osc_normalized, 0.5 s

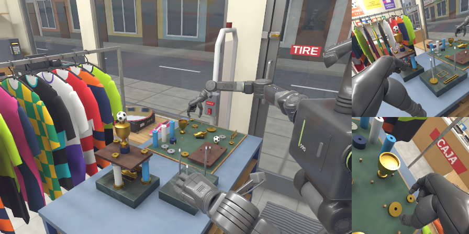R 397 -715 995, 0 1 -100, 100 -10 -1, 32, tips 15 14 124, 15 79 126, 6 43 74, -10 40 66, -21 39 60. L 475 172 1139, -10 -56 -82, -64 67 -38, 96, tips 15 12 123, 21 -106 124, 4 -106 125, -13 -107 122, -28 -104 102. Base. Camera 563 691 1606, -3 -91 -40, -100 3 0

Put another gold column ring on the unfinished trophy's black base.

[-0.007, -0.014, -0.119, 0.000, 0.000, 0.000, 0.33, 0.000, 0.000, 0.000, 0.000, 0.000, 0.000, 0.000, 0.000, 0.000, 0.000, 0.000, 0.000, 0.000, 0.000, 0.000, 0.000, 0.001, 0.000, 0.000, 0.000, 0.000, -1.00, 0.000, 0.000, 0.000, 0.000, 0.000, 0.000, 0.000, 0.000, 0.000, 0.000, 0.000, 0.000, 0.000, 0.000, 0.000, 0.000, 0.000, 0.000]
